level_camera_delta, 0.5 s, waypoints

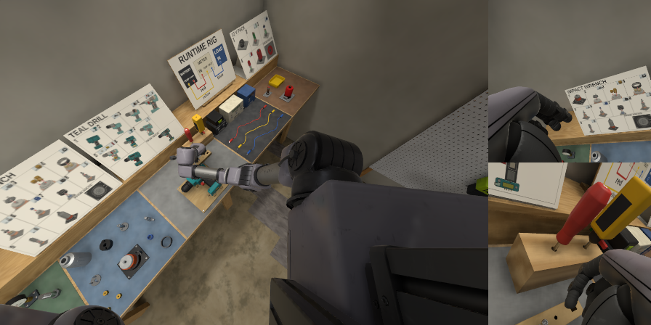R -266 815 465, 1 100 0, 5 0 100, 8, tips 15 30 108, 22 63 110, 5 43 74, -11 40 66, -27 37 59. L -451 225 42, 0 100 0, 99 0 -12, 96, tips 15 12 123, 26 -105 124, 5 -106 125, -16 -106 122, -40 -102 103. Base. Head -83 62. Camera 1723, 0 89 46, 100 0 0

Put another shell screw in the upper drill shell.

R495550511501500500501t500500500i499500500m500500500r500500499l500500500 L500500500500500500500 B500500500
